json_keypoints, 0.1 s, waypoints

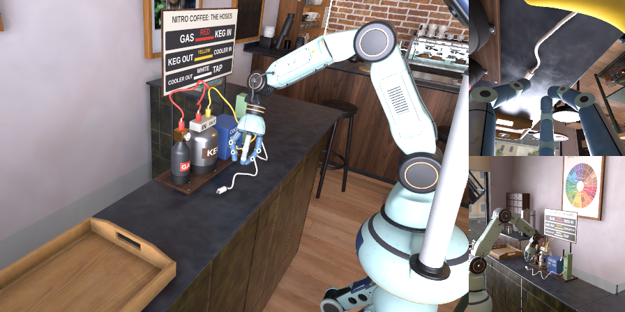R 473 107 1024, -4 39 -92, -98 18 12, 20, tips 0 -34 147, 9 5 147, -8 5 147. Base. Camera 100 996 1538, 37 -81 -46, -88 -46 9
{"arm": {"points": [477.4, 60.4, 1134.5, 492.1, 103.2, 1021.6, 453.2, 110.2, 1026.2], "thumb": [0.0, -34.1, 146.7], "index": [8.6, 5.0, 146.5], "middle": [-8.4, 4.5, 146.8]}, "base": [0.0, 0.0, 0.000]}

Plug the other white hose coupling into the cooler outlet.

{"arm": {"points": [493.9, 73.0, 1099.3, 511.9, 122.4, 989.5, 472.1, 127.5, 992.7], "thumb": [0.0, -34.3, 145.9], "index": [8.1, 5.0, 147.0], "middle": [-8.4, 4.6, 146.7]}, "base": [-0.4, -0.1, 0.000]}
